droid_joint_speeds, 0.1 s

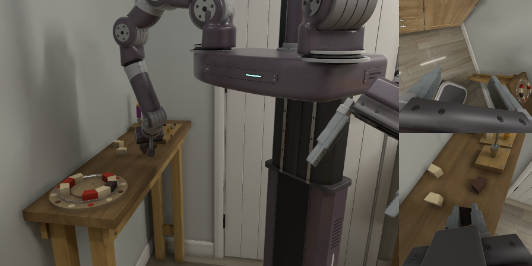R joints 59 71 49 82 34 -65 17, 128 -525 45, -16 -72 -67, -97 23 -1, 24. L joints 69 10 47 116 81 36 50, 270 373 284, 55 -21 -81, 20 -91 37, 94. Torso joints 943. Base. Camera 637 569 463, -55 -78 -30, -82 57 -1

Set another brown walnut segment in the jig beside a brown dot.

[-0.65, -0.57, 0.08, 0.51, 0.42, 0.13, 0.20, 1.00, -0.01, 0.00, 0.00, 0.00, 0.01, 0.00, 0.01, 0.00, 0.000, 0.000, 0.000, 0.00]
